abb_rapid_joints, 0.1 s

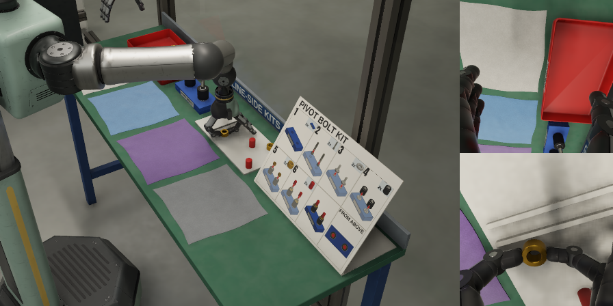R joints 95 44 -120 91 -63 2 161, 551 -309 12, 1 -1 -100, 91 -42 1, 22, tips 0 -23 128, 23 94 137, 0 17 130, -23 93 137. L joints 121 36 -127 84 -76 27 -58, 597 302 221, -1 0 -100, 98 -20 -1, 126, tips 0 76 145, 23 -74 147, 0 -74 147, -23 -74 147. Torso joints 742. Base. Camera -494 -1448 1224, 52 56 -64, 73 -68 0
T_ROB_R: MoveAbsJ [95.2,44.3,-119.7,90.6,-63.5,2.5,160.8], vmax, fine, tool0;
T_ROB_R: g_MoveTo 22.5;
T_ROB_R: Set_thumb [0.0,-23.0,128.4];
T_ROB_R: Set_index [23.0,93.5,136.8];
T_ROB_R: Set_middle [0.0,17.1,130.0];
T_ROB_R: Set_ring [-23.0,93.3,136.9];
T_ROB_L: MoveAbsJ [121.4,36.1,-126.9,84.3,-75.6,26.6,-58.2], vmax, fine, tool0;
T_ROB_L: g_MoveTo 126.1;
T_ROB_L: Set_thumb [0.0,75.7,144.9];
T_ROB_L: Set_index [23.0,-74.0,146.6];
T_ROB_L: Set_middle [0.0,-74.0,146.6];
T_ROB_L: Set_ring [-23.0,-74.0,146.6];
Set_torso [742.2];
Set_base [0.0,0.0,0.0];

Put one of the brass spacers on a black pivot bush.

T_ROB_R: MoveAbsJ [95.3,44.2,-119.6,90.4,-63.9,3.2,160.6], vmax, fine, tool0;
T_ROB_R: g_MoveTo 7.5;
T_ROB_R: Set_thumb [0.0,-18.6,126.6];
T_ROB_R: Set_index [23.0,87.5,140.8];
T_ROB_R: Set_middle [0.0,10.3,127.1];
T_ROB_R: Set_ring [-23.0,86.3,140.9];
